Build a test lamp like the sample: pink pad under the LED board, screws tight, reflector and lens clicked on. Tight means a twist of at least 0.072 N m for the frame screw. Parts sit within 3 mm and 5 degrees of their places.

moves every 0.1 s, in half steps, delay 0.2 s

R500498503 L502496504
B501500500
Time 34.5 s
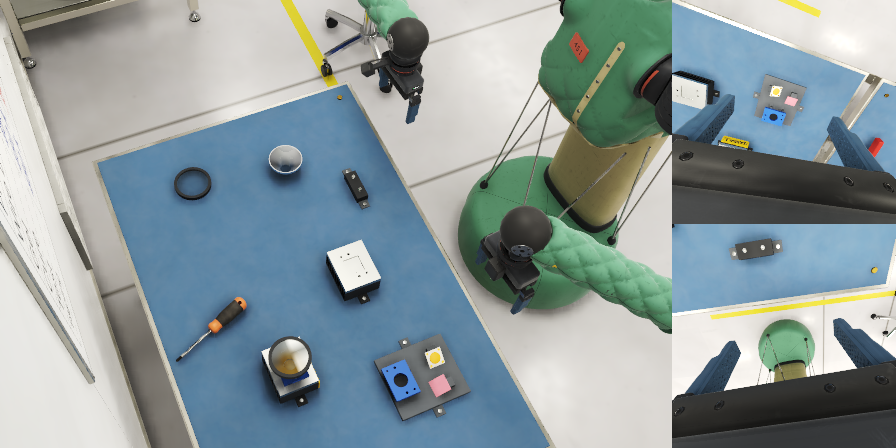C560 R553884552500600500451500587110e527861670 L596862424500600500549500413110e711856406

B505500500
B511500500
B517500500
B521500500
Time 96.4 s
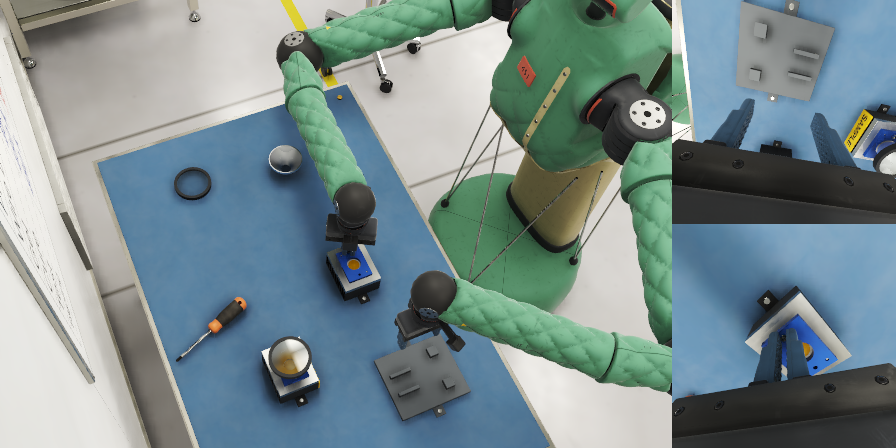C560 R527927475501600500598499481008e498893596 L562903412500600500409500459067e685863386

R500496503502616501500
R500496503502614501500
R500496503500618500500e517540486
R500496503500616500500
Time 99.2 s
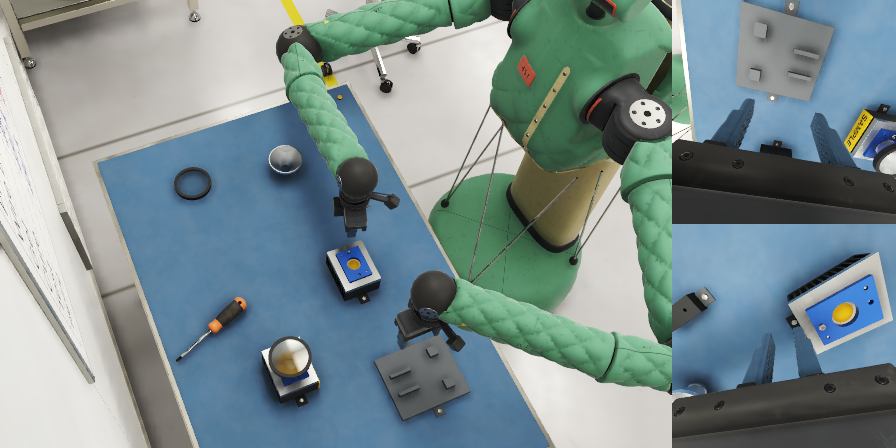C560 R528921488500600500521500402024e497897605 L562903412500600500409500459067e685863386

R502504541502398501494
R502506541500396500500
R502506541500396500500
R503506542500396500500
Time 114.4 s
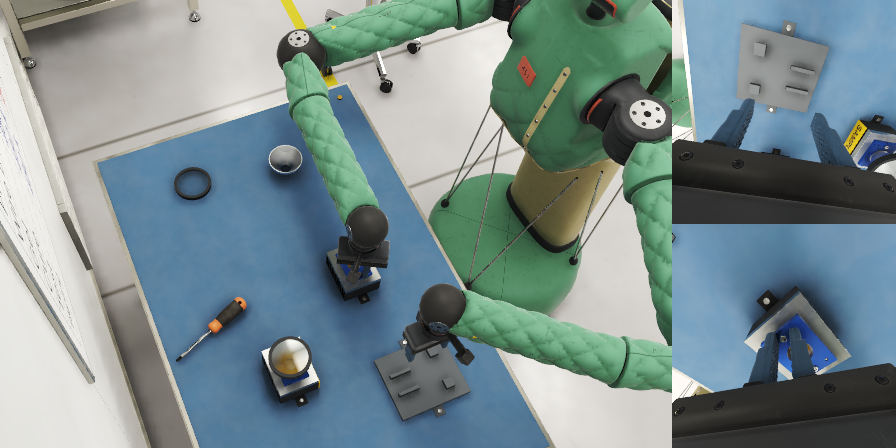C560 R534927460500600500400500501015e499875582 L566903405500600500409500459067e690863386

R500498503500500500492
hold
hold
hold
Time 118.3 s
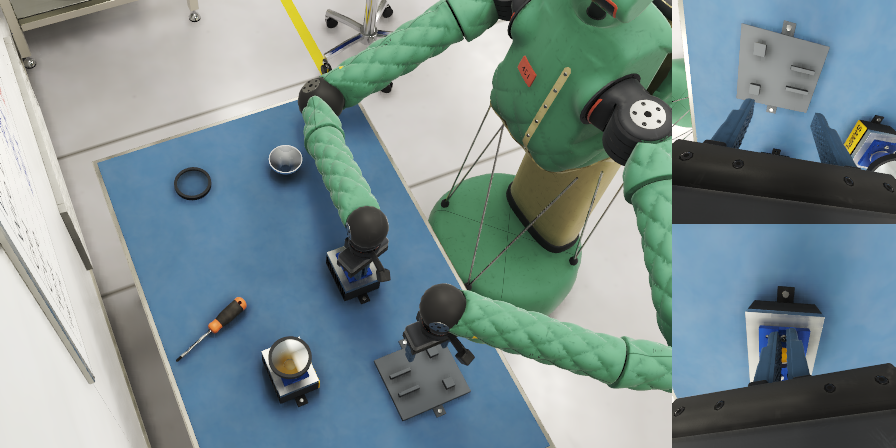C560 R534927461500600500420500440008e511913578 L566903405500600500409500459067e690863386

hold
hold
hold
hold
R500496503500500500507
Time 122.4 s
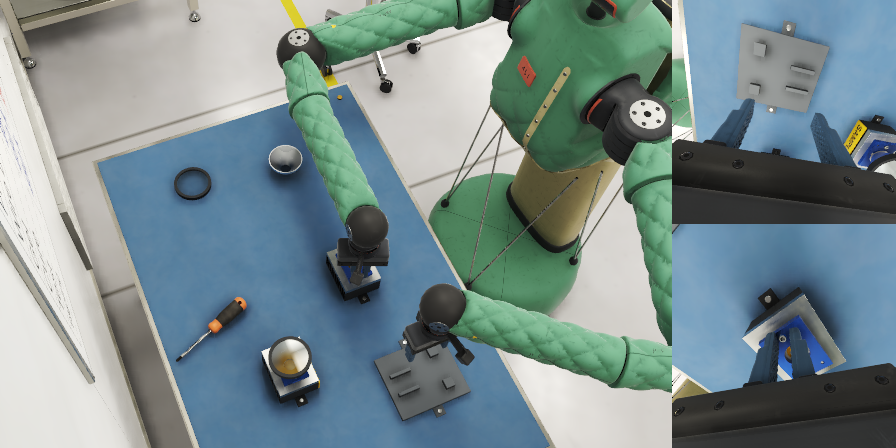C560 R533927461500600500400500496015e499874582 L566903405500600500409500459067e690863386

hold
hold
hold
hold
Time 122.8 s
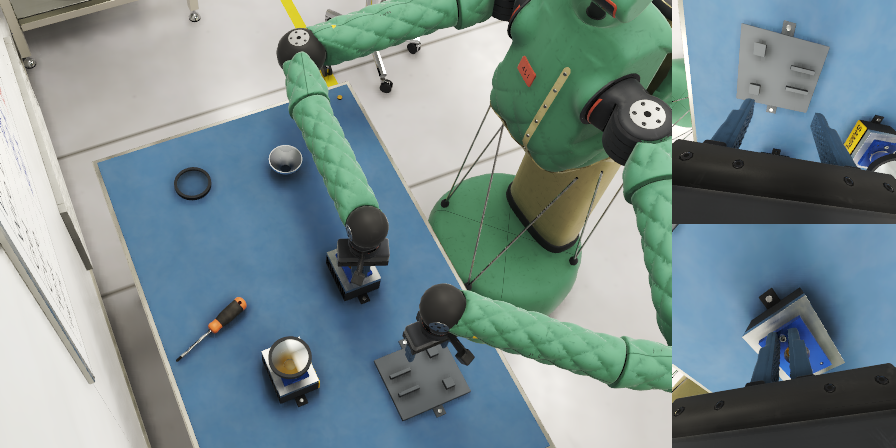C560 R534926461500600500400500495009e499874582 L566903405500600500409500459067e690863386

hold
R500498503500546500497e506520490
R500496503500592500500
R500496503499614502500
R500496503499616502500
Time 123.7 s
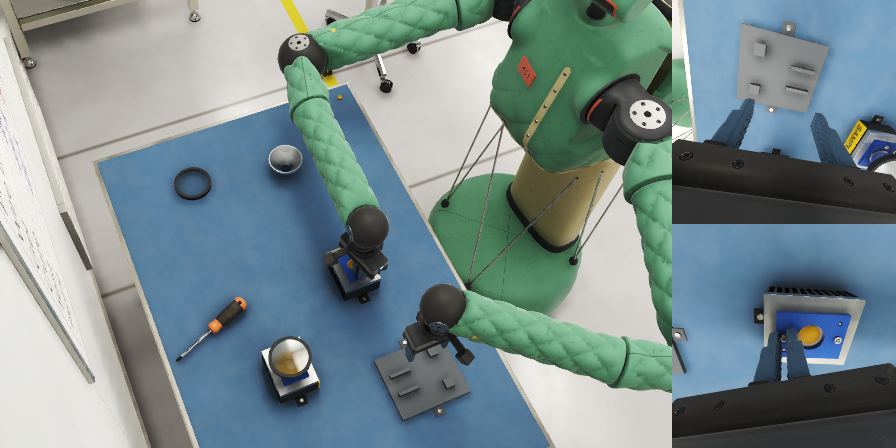C560 R534927460500600500443500582008e499878582 L566903405500600500409500459067e690863386

R497496503499618502500
R497496503499616502500
R499496504499614502500
R499496504499616502500
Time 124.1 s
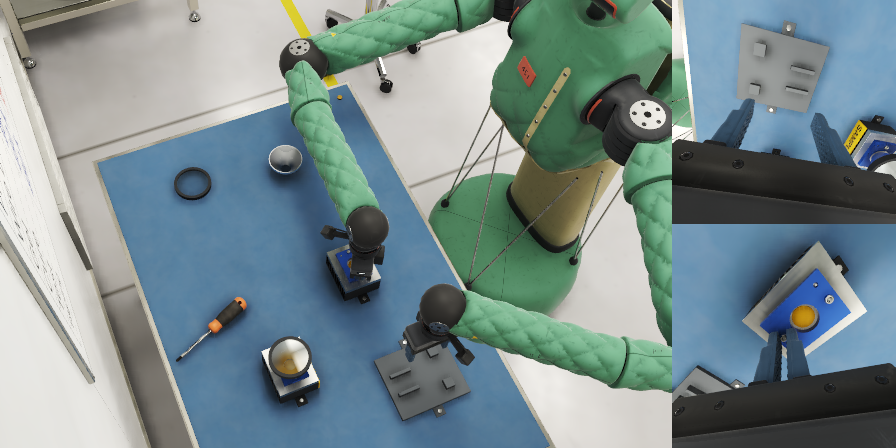C560 R534927460500600500521500598008e500882582 L566903405500600500409500459067e690863386

R499496504500618500500
R499496504500618500500e512534489
R499496504500614500500
R499496504500614500500
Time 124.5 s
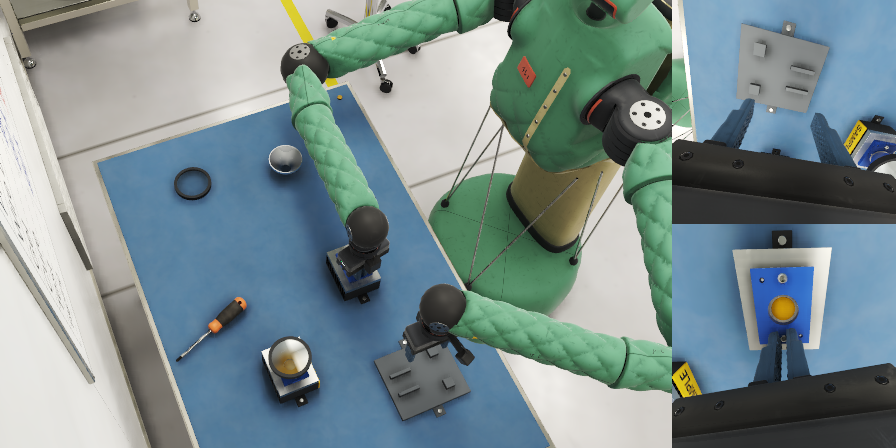C560 R534927460501600500586500550008e501886582 L566903405500600500409500459067e690863386

R500496503502614501500
R500496503502616501500
R500496503500618503500e516538487
R499496504499616502500
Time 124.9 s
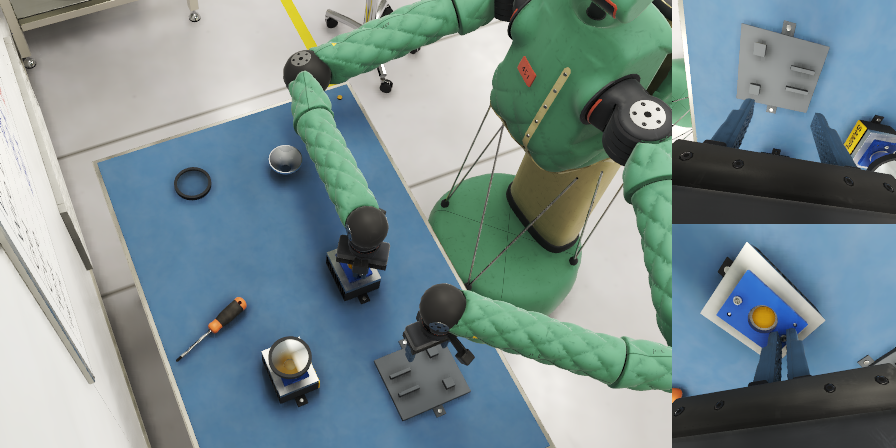C560 R534927460500600500596500472008e502892581 L566903405500600500409500459067e690863386

R499496504500614500500
R500496503500616500500
R500496503500614500500
R500496503500616500500
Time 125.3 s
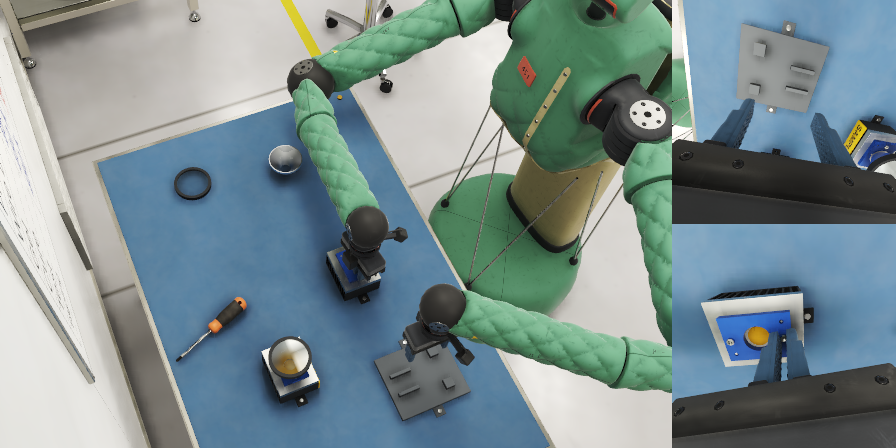C560 R534927460500600500545500411008e505899580 L566903405500600500409500459067e690863386

R500496503500616500500
R500496503500618500500e524544484
R500496503500618500500
R500496503500610500500
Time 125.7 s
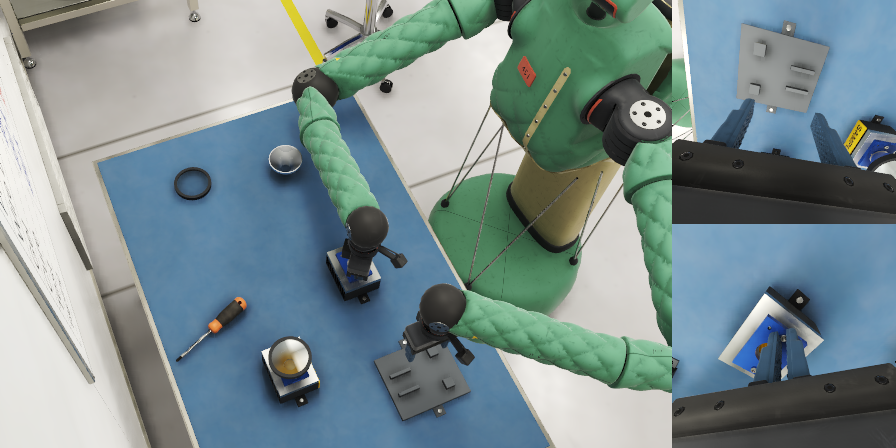C560 R534927460500600500456500410008e509908579 L566903405500600500409500459067e690863386

R500496503500570500500
R500496503500528500500
hold
hold
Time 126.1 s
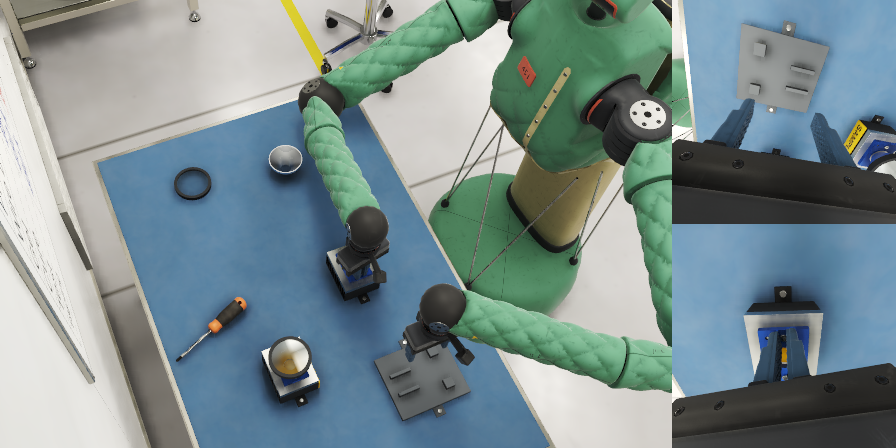C560 R534927461500600500417500445008e512914577 L566903405500600500409500459067e690863386

R500496503500500500500
hold
hold
hold
R500496503500498500507
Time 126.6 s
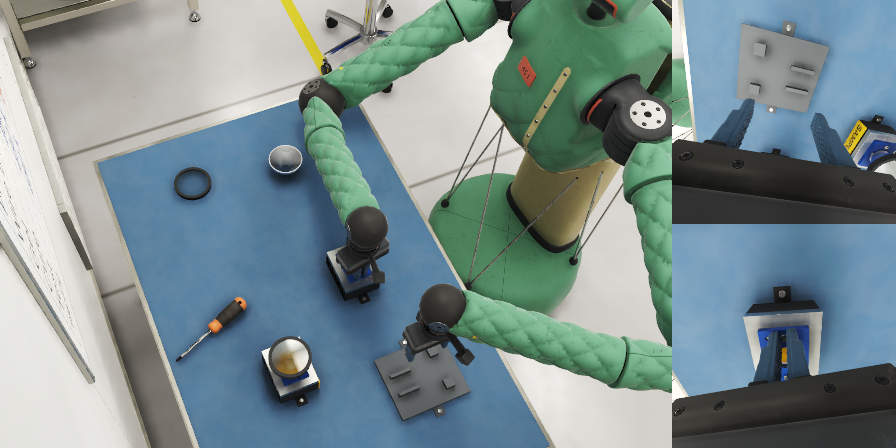C560 R534927461501600500416501445008e512914577 L566903405500600500409500459067e690863386

hold
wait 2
R503498503499496502500
R503498503499462502500
R502498501500422500500
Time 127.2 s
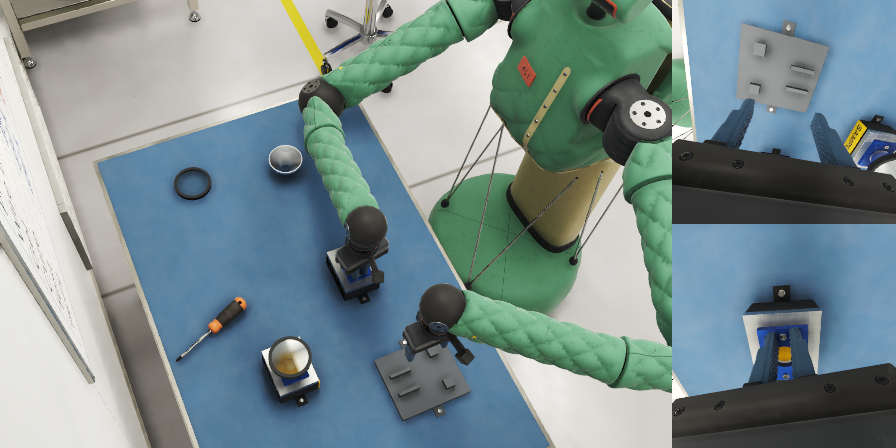C560 R533926461501600500416501445015e512914577 L566903405500600500409500459067e690863386

R499496502500396500500
R500496503500386500500
R500496503500384500500
R502494501500384500500
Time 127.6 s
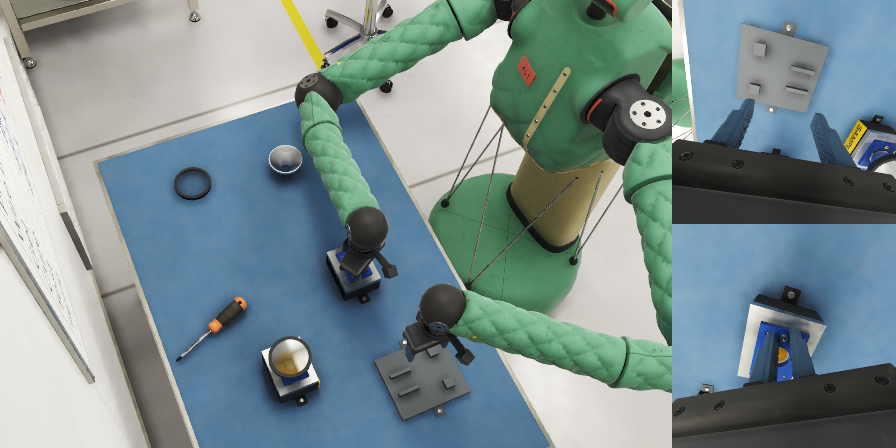C560 R534927460500600500449500414015e509908579 L566903405500600500409500459067e690863386

R502496501500382500500e490470499
R503496503500384500500
R502496504500386500500
R500496503498386499500
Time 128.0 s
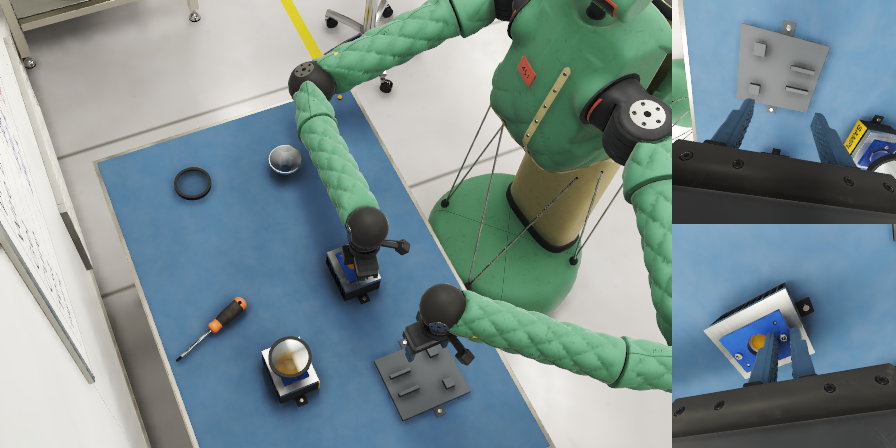C560 R534927460500600500529501404015e505900580 L566903405500600500409500459067e690863386

R500496503498386499500
R500496503500384500500
R500496503500384500500e498482493
R502496501500384500500
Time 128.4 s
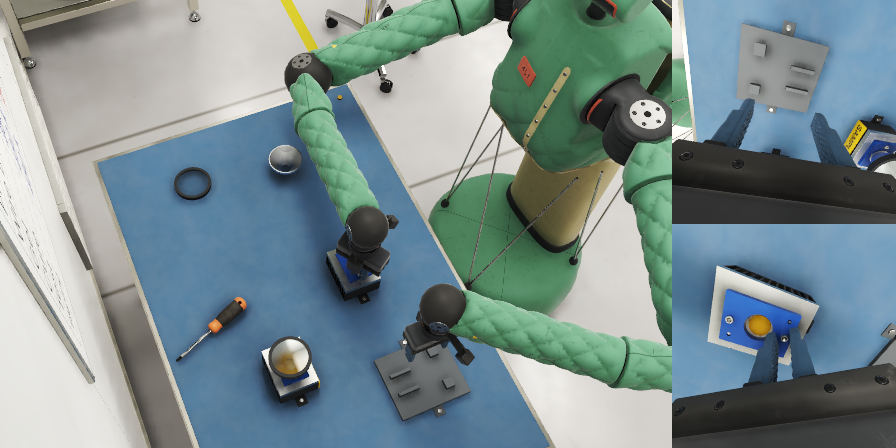C560 R534927460500600500590500456015e503893581 L566903405500600500409500459067e690863386

R502498501500384500500
R500496503500384500500
R500496503500384500500
R502498504500386500500
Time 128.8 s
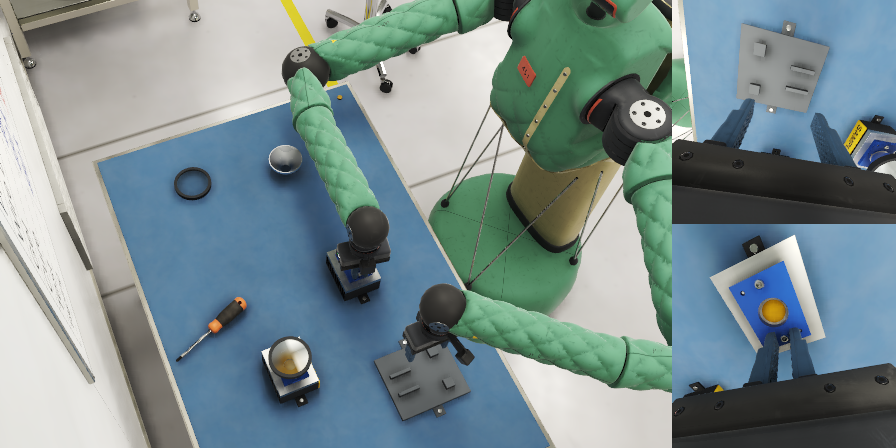C560 R534927460499600500589500545015e501886581 L566903405500600500409500459067e690863386

R500496503500382500500
R500496503501384498500
R500496503501384498500
R502496501500384500500e502494491
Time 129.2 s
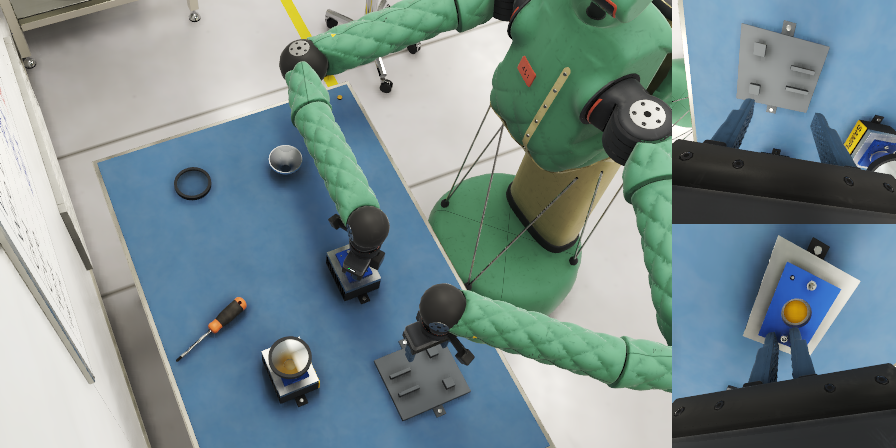C560 R534927460499600500538500592015e500883582 L566903405500600500409500459067e690863386

R500496503500384500500
R502498504500384500500
R500496503500384500500
R502496501500386500500
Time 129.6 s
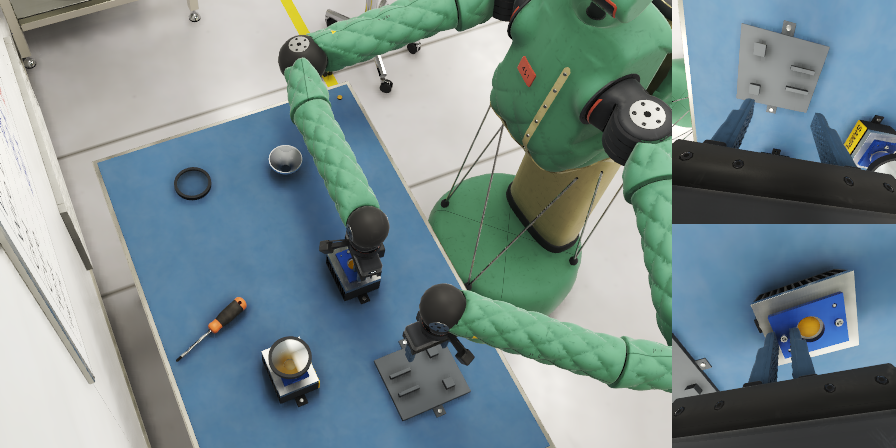C560 R534927460500600500458500591015e499879582 L566903405500600500409500459067e690863386

R500496503500384500500
R500498503500384500500
R500498503500416500500
R502496501500460500500
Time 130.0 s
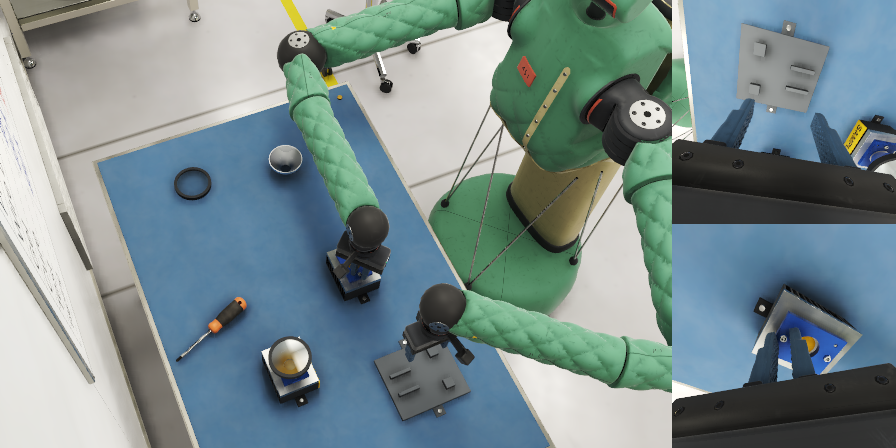C560 R534926460500600500405500532015e499875582 L566903405500600500409500459067e690863386

hold
R500496503500500500491
hold
hold
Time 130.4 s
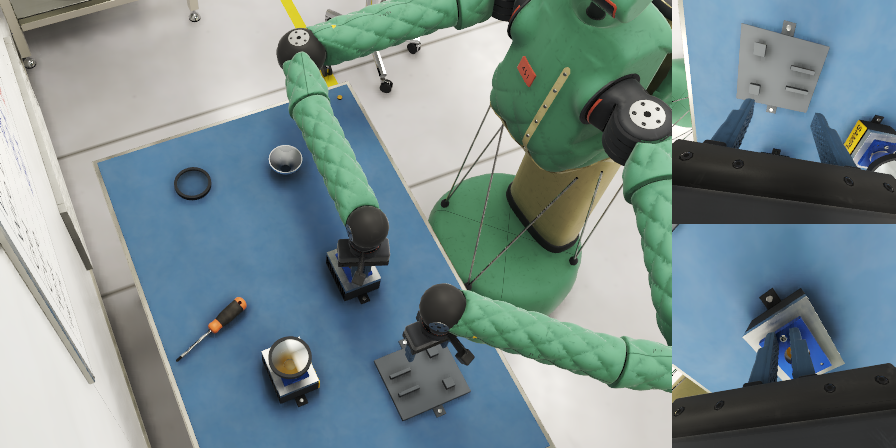C560 R534927460500600500400500494015e499874582 L566903405500600500409500459067e690863386

hold
hold
hold
R500496503500546500500
R500498503500592500500
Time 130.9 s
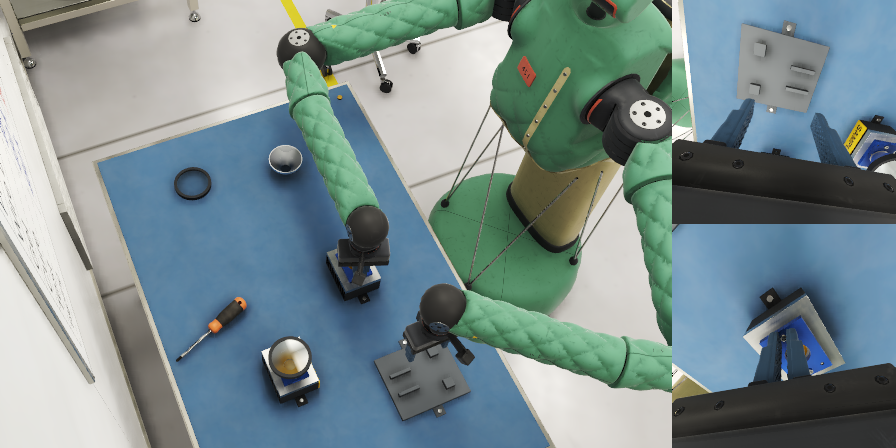C560 R534926460500600500400500494008e499874582 L566903405500600500409500459067e690863386

R500498503500614500500e506528492
R500498503499614502500
R500498503499614502500
R500498503500616500500
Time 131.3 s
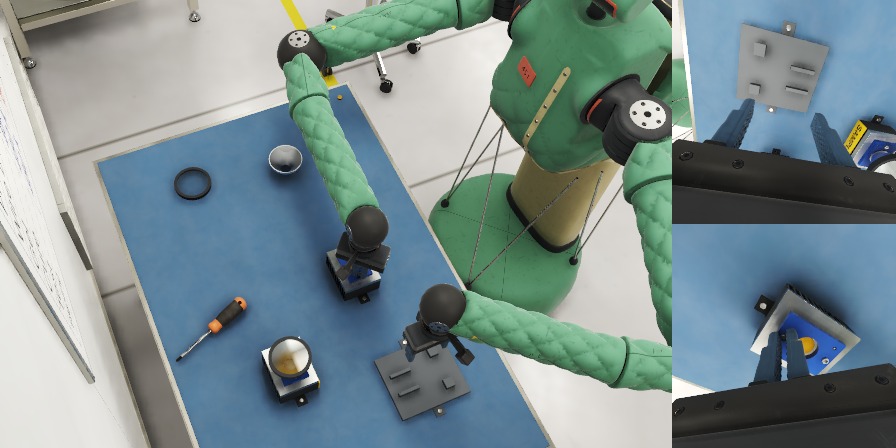C560 R534926460500600500410500544008e499876582 L566903405500600500409500459067e690863386

R500498503500616500500
R500498503500616500500
R500498503500616500500
R500498503500616500500
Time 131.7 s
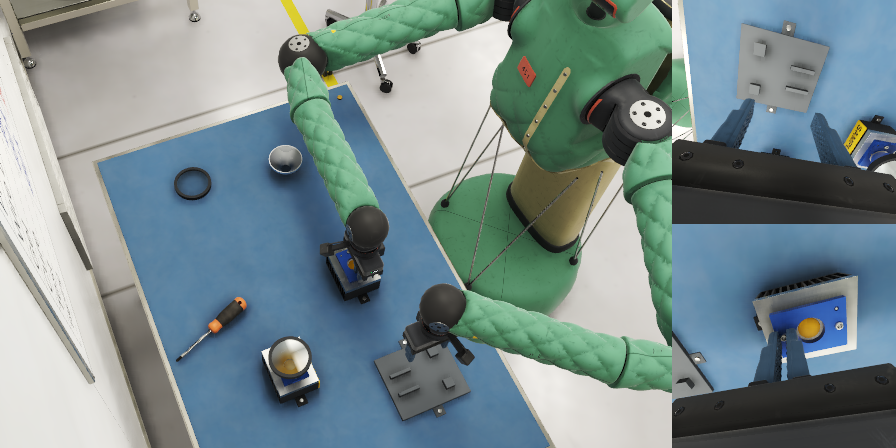C560 R534926460500600500470500595008e499880582 L566903405500600500409500459067e690863386

R500498503499616502500e508530494
R499496504499618502500
R499496504500616500500
R500496503500614500500
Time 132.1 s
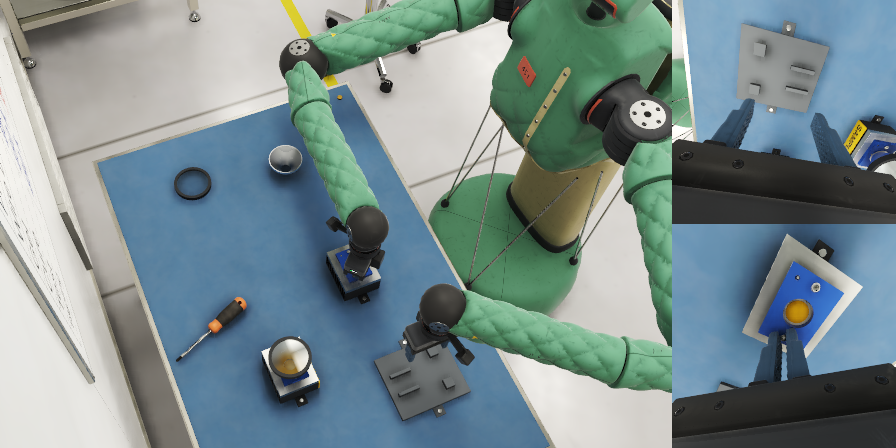C560 R534926460500600500559500581008e500885582 L566903405500600500409500459067e690863386

R500496503500616500500
R500496503500616500500e512532489
R500496503500616500500
R500496503500616500500
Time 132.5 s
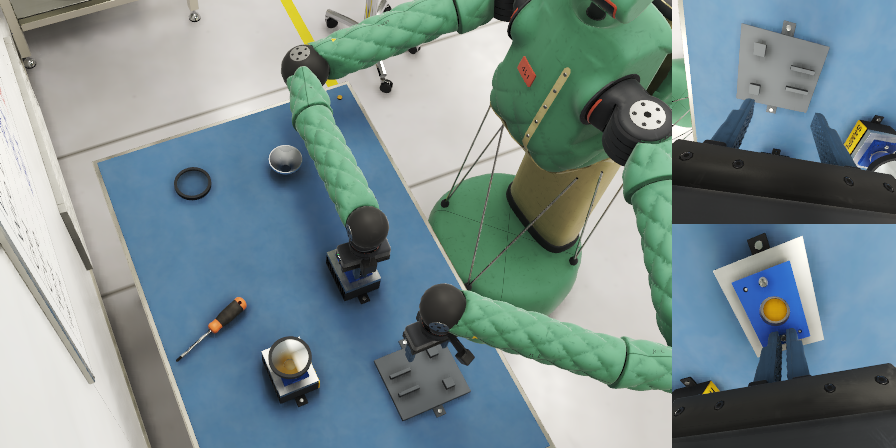C560 R534927460500600500597500523008e501888582 L566903405500600500409500459067e690863386

R500496503502614501500
R500496503502616501500e516536487
R500496503499616502500
R500496503499616502500
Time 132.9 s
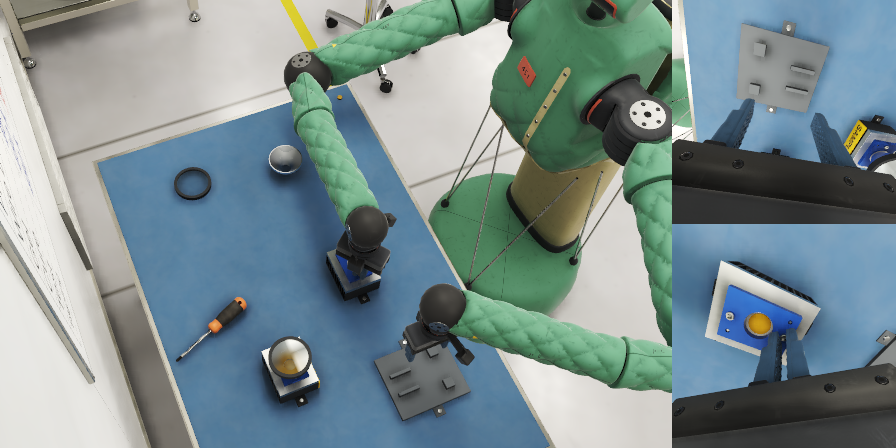C560 R534927460500600500583500444008e503894581 L566903405500600500409500459067e690863386

R500496503500616500500
R500496503500616500500
R500496503500614500500
R500496503500616500500e524546484
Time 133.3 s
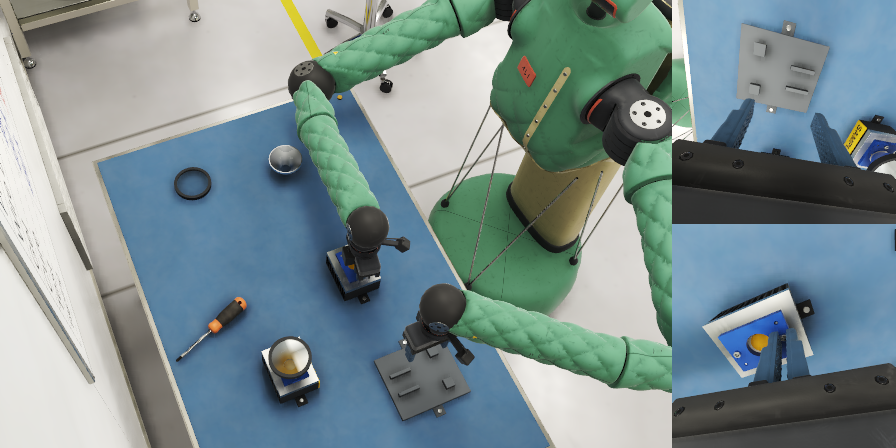C560 R534927460500600500515500401008e505901580 L566903405500600500409500459067e690863386

R500496503500618500500
R500498503500610500500
R500498503500570500500
R502498501500528500500
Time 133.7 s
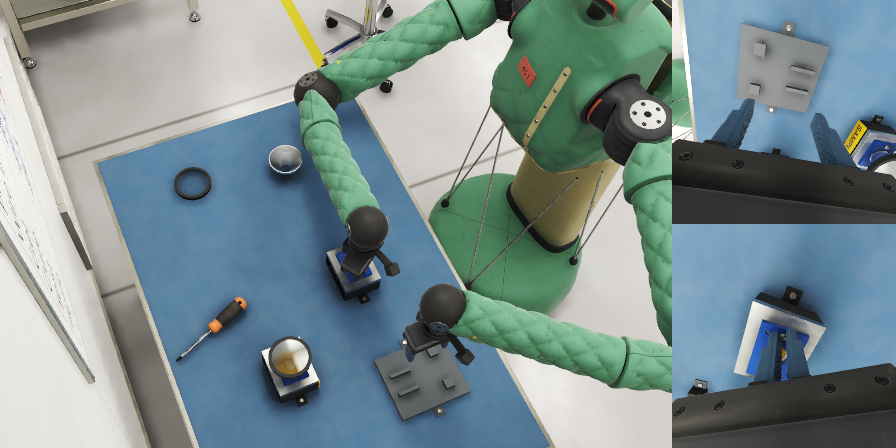C560 R534926461500600500431500428008e510911578 L566903405500600500409500459067e690863386

hold
hold
R502498501499498502510
hold
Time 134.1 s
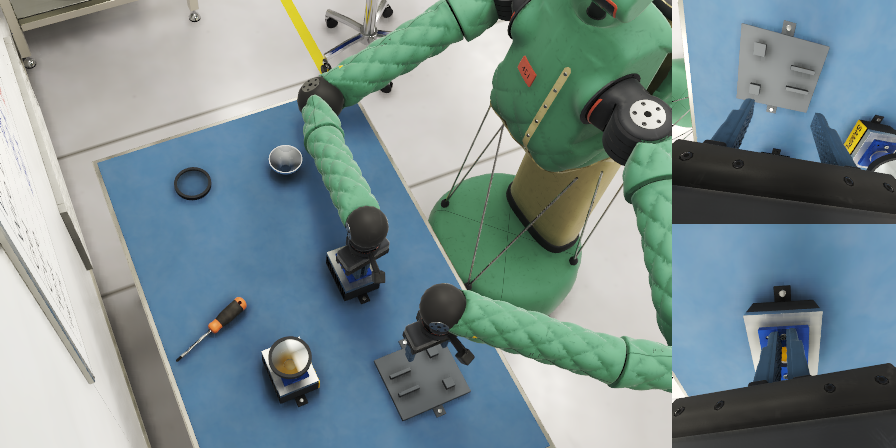C560 R534926461500600500417500445008e511912578 L566903405500600500409500459067e690863386

hold
R502498501500500500500
R500492503 L496496505500498500481
R498474509e488472498 L475498511500488500500
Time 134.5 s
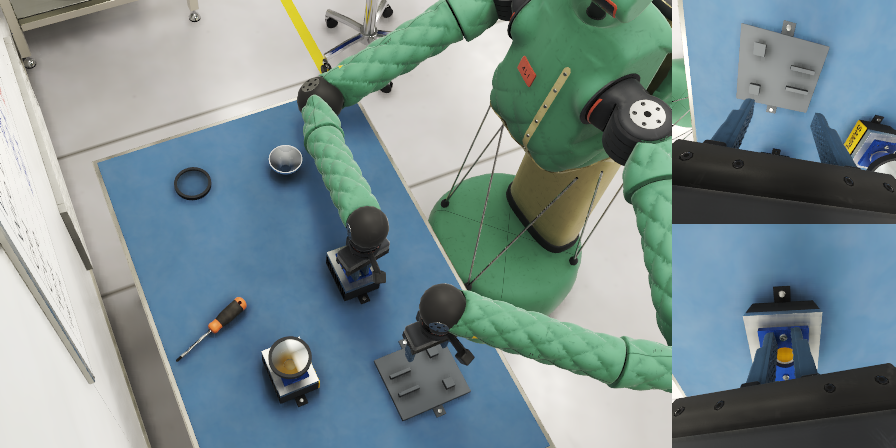C560 R534927460500600500417500444018e511912578 L566903405500600500409500459067e690863386

R493456518500498500500e471440509 L449500517500476500500
R475452545500496500500e451412540 L420502524500462500500
R459460570498494499500e438396576 L399504527500452500500
R449468588498492499500e436384598 L388506531500446500500
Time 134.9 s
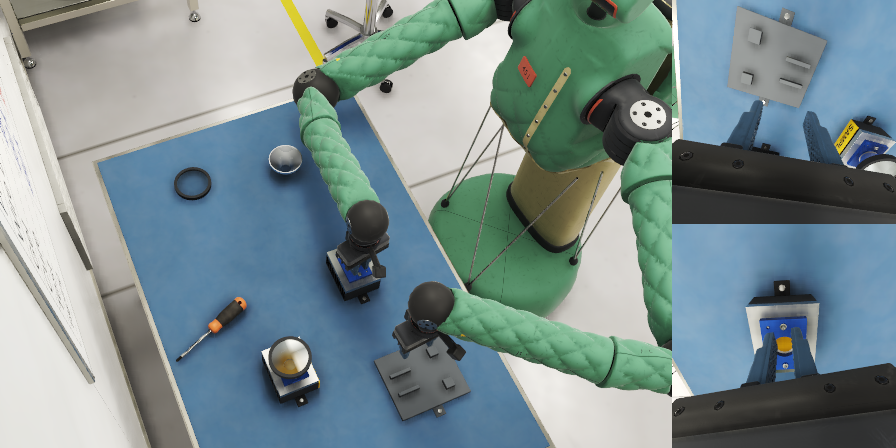C560 R533921463499600500418500443018e508906579 L559903407500600501414500449048e684863386

R448470595498492499500e445386605 L386506532497444500500
R450472596501492498500e463426600 L389506532497446500500
R449472594501490498500e478466591 L390504530499446502500
R449474594501490498500 L389506529500446503500
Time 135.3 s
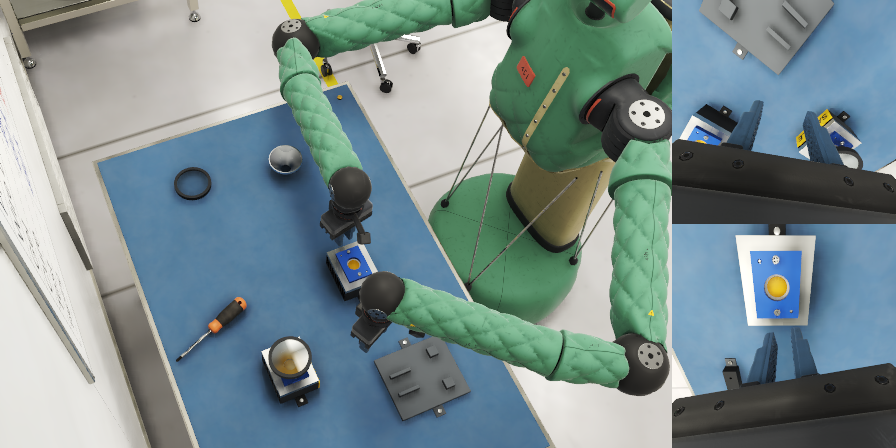C560 R522915480499600500421499439018e495884598 L536905413501600500439500421048e662864388

R447472594500490500500 L385506531499446502500
R447474594500492500500 L385506531500446500500
R449474594500492500500 L386506532500446500500e381506551
R451474592500492500500 L389506529499446502500e381500557
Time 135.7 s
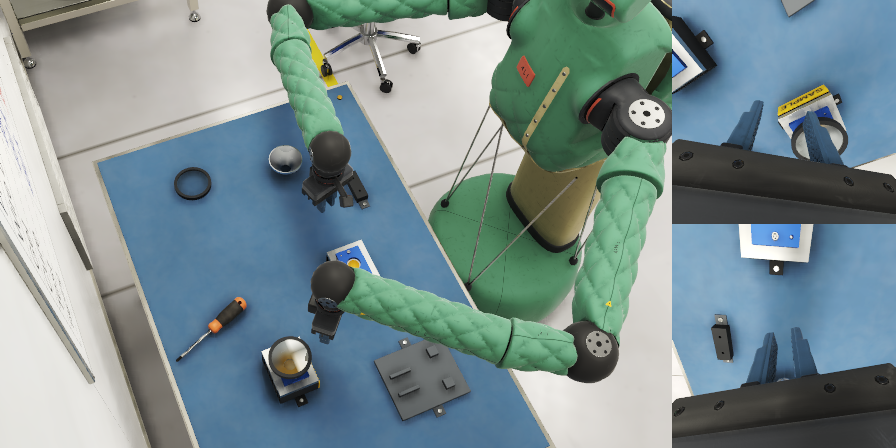C560 R512910499500600500425499434018e492878619 L512907419500600500474500404048e639865394

R450472594500490500500 L388504531499444502500
R451474589501492498500 L389510529499446502500
R456480583501492498500 L392520529499446502500
R466482565 L396532527499446502500
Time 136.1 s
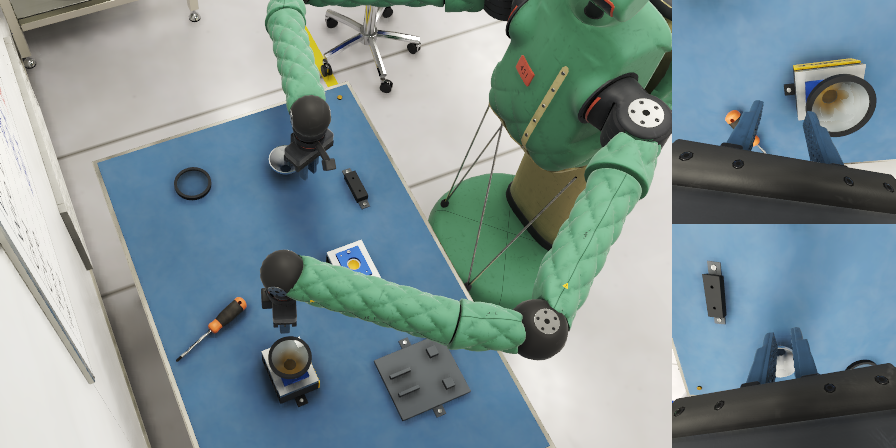C560 R500905520500600500430500429018e492875643 L486909426501600501518501402048e611865408

R476484547502496501500 L397542525499444502500
R488490524 L404552523499444502500
L415554520499448502500e404522597
L433550517499458502500e416516589
